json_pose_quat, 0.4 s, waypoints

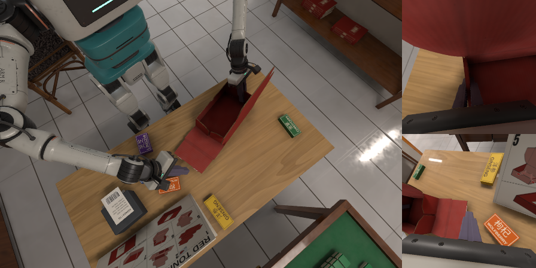R 629 -165 852, 28 45 -85, 14 -90 -42, 0. L 562 274 800, 36 -2 -93, 15 -98 8, 9. Base. Camera 754 -192 1600, -24 23 -94, 70 71 -1
{"right": {"position": [0.629, -0.165, 0.852], "rotation": [0.226, -0.961, -0.035, -0.154], "gripper": 0.000}, "left": {"position": [0.562, 0.274, 0.800], "rotation": [0.026, 0.979, 0.083, 0.183], "gripper": 0.009}, "base": [0.000, 0.000, 0.000]}

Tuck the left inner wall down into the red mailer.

{"right": {"position": [0.628, -0.153, 0.805], "rotation": [0.226, -0.961, -0.034, -0.153]}, "left": {"position": [0.561, 0.276, 0.787], "rotation": [0.035, 0.980, 0.089, 0.176], "gripper": 0.000}}
